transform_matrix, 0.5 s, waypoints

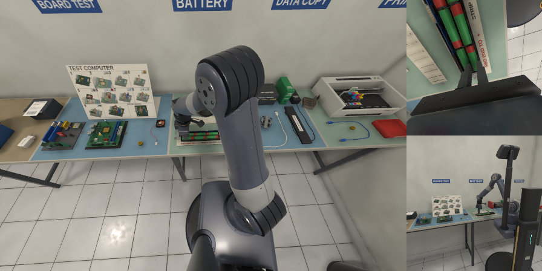R 393 293 848, 0 4 -100, -99 -13 0, 14. Base. Head 5 58. Camera 10 161 1479, 53 5 -85, 9 -100 0
matrix: 0.135 -0.991 -0.003 0.393 -0.990 -0.135 0.042 0.293 -0.042 -0.003 -0.999 0.848; gripper: 0.014
base: 0.000 0.000 0.000
head: 0.093 1.012

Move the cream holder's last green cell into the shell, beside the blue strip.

matrix: 0.654 -0.742 0.145 0.447 -0.755 -0.653 0.061 0.219 0.050 -0.149 -0.988 0.878; gripper: 0.028
